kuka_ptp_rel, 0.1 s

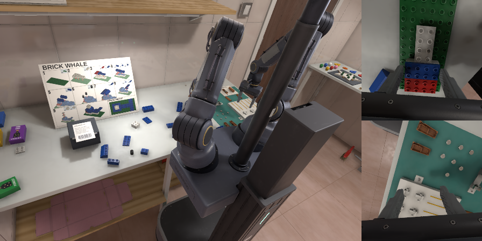R joints -12 11 -37 130 -21 34 57, 300 -329 922, 0 0 -100, 90 43 0, 66. L joints -61 56 -31 118 23 26 133, 326 -6 845, 0 0 -100, -90 -43 0, 66. Torso joints 537. Base. Camera -347 538 1551, 64 -44 -63, -47 -87 13

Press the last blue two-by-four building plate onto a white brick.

L: PTP_REL {A1 -0.55, A2 -0.82, A3 -0.73, A4 0.15, A5 -0.23, A6 0.92, A7 0.25}
L: GRIP(71.5)
